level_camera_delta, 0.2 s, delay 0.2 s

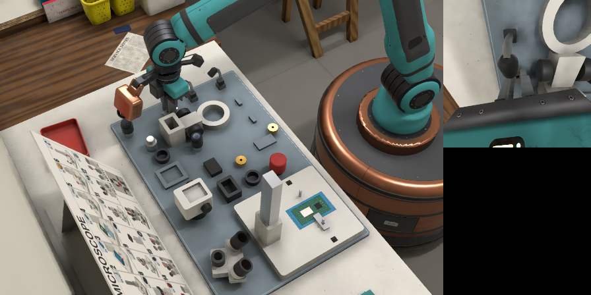R -155 1161 983, -4 100 -3, 67 0 -74, 15. Camera 1183, -1 80 59, 100 2 0

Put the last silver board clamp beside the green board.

R500459501500500500485
